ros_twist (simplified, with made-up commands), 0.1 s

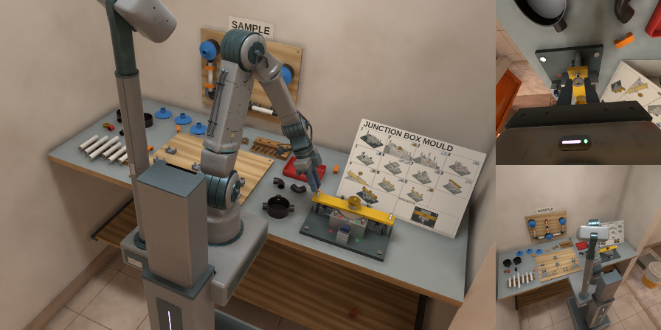R 367 -212 977, -1 -44 -90, 100 1 -1, 23. Base. Camera -770 -467 1868, 74 33 -58, 43 -90 4

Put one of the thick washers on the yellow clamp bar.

twist: {linear: {x: 0.001, y: -0.024, z: -0.001}, angular: {x: 0.00, y: 0.00, z: 0.00}}
gripper: {position: 0.014}
cmd_vel: {linear: {x: 0.000, y: 0.000}, angular: {z: 0.00}}
